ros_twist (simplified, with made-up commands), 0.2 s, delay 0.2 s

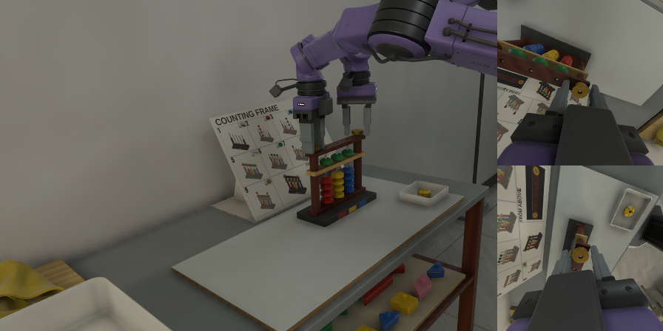R 585 -48 205, 0 0 -100, -95 -31 0, 41. L 612 132 205, 0 0 -100, -4 100 0, 41. Base. Camera 106 978 466, 62 -73 -29, -78 -62 -8

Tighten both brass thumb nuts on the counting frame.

right_twist: {linear: {x: 0.000, y: 0.004, z: -0.002}, angular: {x: 0.00, y: 0.00, z: 2.08}}
right_gripper: {position: 0.041}
left_twist: {linear: {x: -0.001, y: 0.003, z: 0.002}, angular: {x: 0.00, y: 0.01, z: 2.09}}
left_gripper: {position: 0.041}
cmd_vel: {linear: {x: 0.000, y: 0.000}, angular: {z: 0.00}}
